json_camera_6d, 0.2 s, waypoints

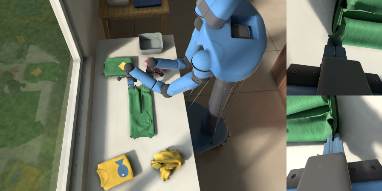R 36 -71 1988, -12 74 66, -6 -67 74, 3. L -88 -64 1991, 5 59 80, 5 80 -59, 7. Base. Camera 1676, -5 -56 -83
{"right": {"position": [0.036, -0.071, 1.988], "rotation": [-0.991, -0.054, -0.125, -0.057, -0.667, 0.743], "gripper": 0.003}, "left": {"position": [-0.088, -0.064, 1.991], "rotation": [0.997, -0.071, -0.015, 0.048, 0.803, -0.594], "gripper": 0.007}, "base": [0.000, 0.000, 0.000]}

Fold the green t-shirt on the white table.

{"right": {"position": [0.035, -0.082, 1.971], "rotation": [-0.991, -0.053, -0.125, -0.058, -0.667, 0.743], "gripper": 0.002}, "left": {"position": [-0.088, -0.076, 1.975], "rotation": [0.997, -0.070, -0.014, 0.048, 0.804, -0.593], "gripper": 0.006}, "base": [0.000, 0.000, 0.000]}
